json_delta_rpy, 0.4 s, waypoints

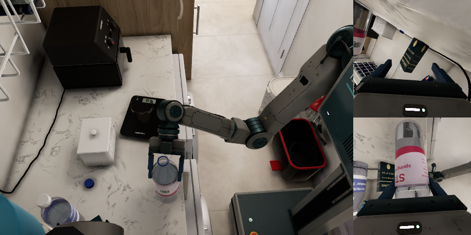R 659 18 165, 14 78 -60, -98 18 1, 83. L 699 257 73, 84 -53 -7, 45 78 -43, 110. Camera 635 380 987, -3 -58 -81, -100 7 -1

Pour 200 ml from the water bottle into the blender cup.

{"right": {"position": {"x": 5.5, "y": -19.2, "z": 20.7}, "rotation": {"roll": 2.2, "pitch": 9.3, "yaw": -9.6}, "grip": 0.67}, "left": {"position": {"x": -0.8, "y": 0.1, "z": 0.8}, "rotation": {"roll": 0.1, "pitch": -0.1, "yaw": 0.0}}}
